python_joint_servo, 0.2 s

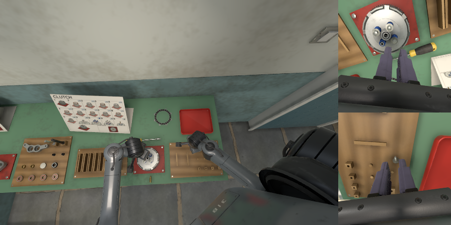R joints -29 2 -3 99 0 -70 116, 227 -231 863, -1 0 -100, 92 -38 -1, 19. L joints 16 3 -37 75 -74 -78 43, 370 21 946, 0 1 -100, 92 40 1, 15. Torso joints 696. Base. Head -39 69. Camera 203 -35 1803, 28 -23 -93, -64 -77 0
right.servo_j([-0.511, 0.027, -0.060, 1.725, 0.007, -1.222, 2.020])
right.gripper.move(0.019)
left.servo_j([0.287, 0.053, -0.650, 1.308, -1.296, -1.359, 0.749])
left.gripper.move(0.015)
torso.move(0.696)
base.move(0.000, 0.000, 0.000)
head.move(-0.689, 1.200)

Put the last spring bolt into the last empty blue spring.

right.servo_j([-0.510, 0.025, -0.060, 1.720, 0.012, -1.212, 2.010])
left.servo_j([0.287, 0.053, -0.650, 1.308, -1.297, -1.359, 0.749])
